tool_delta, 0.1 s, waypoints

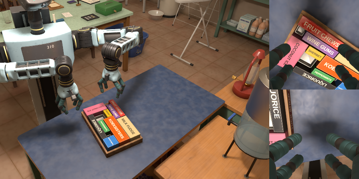R -252 764 816, 1 100 -2, -85 0 -52, 34, tips 19 -25 131, 19 25 131, -19 25 131, -19 -25 131. L -74 750 929, 0 100 0, 90 0 -44, 68, tips 19 42 131, 19 -42 131, -19 -42 131, -19 42 131. Base. Camera 913, 3 62 78, 100 -5 0

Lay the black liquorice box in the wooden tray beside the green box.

R487551469500498500501t500500500i500500500m500500500r500499500 L500500500500500500501t500501500i500500500m500500500r500501500 B500500500
